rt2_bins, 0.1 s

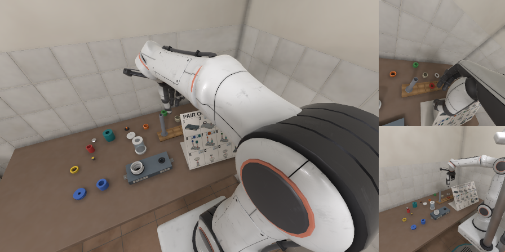R 558 -23 301, -1 1 -100, 77 -64 -1, 36, tips 21 36 177, 34 93 178, 9 94 178, -14 57 94, -30 55 84. Base. Camera 15 125 737, 64 -28 -71, -40 -92 0

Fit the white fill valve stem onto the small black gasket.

0 134 110 129 129 127 130 198 129 134 127 127 123 127 128 123 127 128 128 128 128 129 127 128 128 128
